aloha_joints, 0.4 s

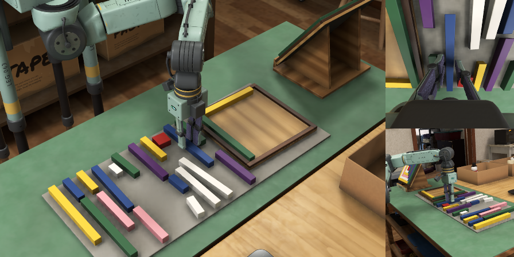R joints -73 99 80 119 -102 -94 -46, 634 89 837, 0 0 -100, -1 -100 0, 24. Torso joints 570. Base. Camera 1419 -580 1769, -57 50 -66, 66 75 0
[-1.268, 1.722, 1.401, 2.069, -1.788, -1.643, -0.807, 0.20, 0.570, 0.000, 0.000, 0.000]

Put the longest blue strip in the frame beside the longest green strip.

[-1.267, 1.722, 1.401, 2.068, -1.789, -1.644, -0.808, 0.10, 0.570, 0.000, 0.000, 0.000]
